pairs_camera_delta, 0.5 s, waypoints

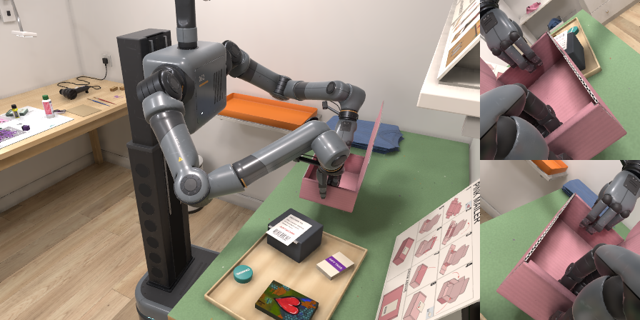R 247 96 1065, -2 87 49, 40 -44 80, 4, tips 15 39 123, 25 59 122, 6 59 122, -14 43 56. L 334 -5 1251, -1 87 48, 34 -45 83, 4, tips 17 -35 122, 24 -55 122, 6 -56 121, -14 -44 57. Base. Camera 741, 1 -87 -49

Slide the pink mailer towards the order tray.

R: position x=+0 y=-1 z=+1 rotation rx=+0.3 ry=+0.2 rz=-0.1 grip=-4 thumb thumb_x=+7 thumb_y=+31 thumb_z=-16 index index_x=+0 index_y=-7 index_z=-2 middle middle_x=+0 middle_y=-13 middle_z=-7 ring ring_x=+0 ring_y=+0 ring_z=+0 | L: position x=-1 y=+1 z=-3 rotation rx=-0.1 ry=+0.0 rz=-0.1 grip=-4 thumb thumb_x=+4 thumb_y=-25 thumb_z=-10 index index_x=-1 index_y=+10 index_z=-4 middle middle_x=+0 middle_y=+10 middle_z=-6 ring ring_x=+0 ring_y=+0 ring_z=+1 | base forward=+0 left=+0 turn_left=+8.2
